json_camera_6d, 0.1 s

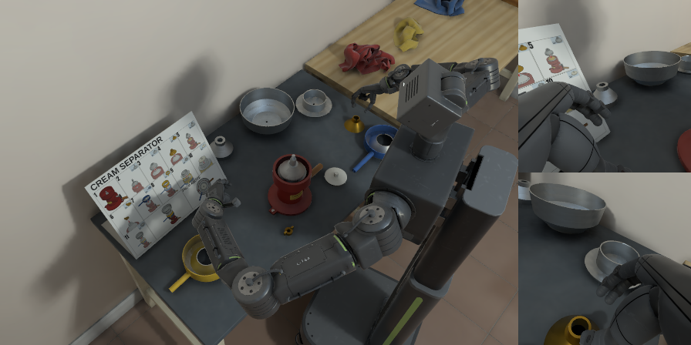R 394 -253 1754, -29 80 52, -83 -48 28, 38, tips 13 14 105, 20 65 105, 5 65 105, -9 34 55, -18 33 50. L -87 69 1420, 48 18 86, 41 82 -40, 56, tips 12 -5 105, 20 -74 105, 6 -74 106, -9 -34 55, -18 -33 50. Base. Camera 2117, 0 -60 -80
{"right": {"position": [0.394, -0.253, 1.754], "rotation": [-0.475, 0.351, -0.807, -0.831, -0.482, 0.279], "gripper": 0.038, "thumb": [0.013, 0.014, 0.105], "index": [0.020, 0.065, 0.105], "middle": [0.005, 0.065, 0.105], "ring": [-0.009, 0.034, 0.055], "little": [-0.018, 0.033, 0.050]}, "left": {"position": [-0.087, 0.069, 1.420], "rotation": [0.774, -0.548, -0.318, 0.412, 0.817, -0.404], "gripper": 0.056, "thumb": [0.012, -0.005, 0.105], "index": [0.020, -0.074, 0.105], "middle": [0.006, -0.074, 0.106], "ring": [-0.009, -0.034, 0.055], "little": [-0.018, -0.033, 0.050]}, "base": [0.000, 0.000, 0.000]}

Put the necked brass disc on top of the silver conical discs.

{"right": {"position": [0.388, -0.237, 1.767], "rotation": [-0.471, 0.348, -0.810, -0.830, -0.485, 0.274], "gripper": 0.038, "thumb": [0.013, 0.014, 0.105], "index": [0.020, 0.065, 0.105], "middle": [0.005, 0.065, 0.105], "ring": [-0.009, 0.034, 0.055], "little": [-0.018, 0.033, 0.050]}, "left": {"position": [-0.087, 0.069, 1.420], "rotation": [0.774, -0.547, -0.318, 0.412, 0.817, -0.403], "gripper": 0.055, "thumb": [0.012, -0.006, 0.105], "index": [0.020, -0.074, 0.105], "middle": [0.006, -0.073, 0.106], "ring": [-0.009, -0.034, 0.055], "little": [-0.017, -0.033, 0.050]}, "base": [0.000, 0.000, 0.000]}
